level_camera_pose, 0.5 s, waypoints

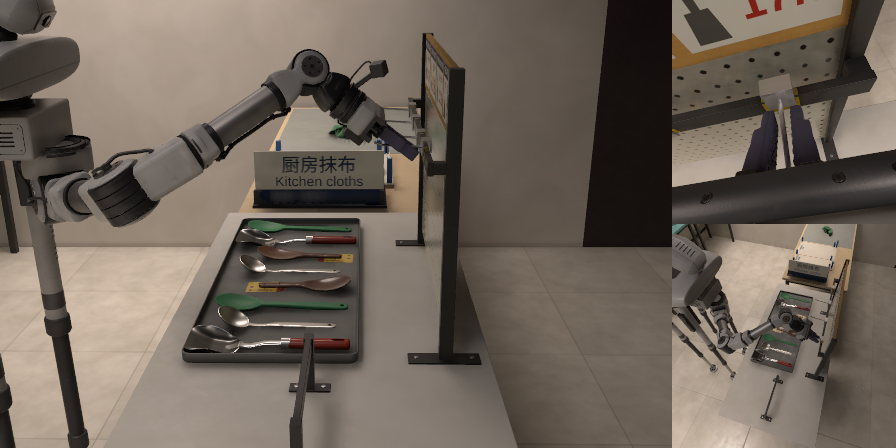R 125 319 1271, 79 61 -4, -4 0 -100, 14. Base. Camera 686, 0 34 94, 100 1 0
R531580568579561496496500400014 B500500500

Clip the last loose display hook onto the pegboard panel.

R534570568579561496496500400014
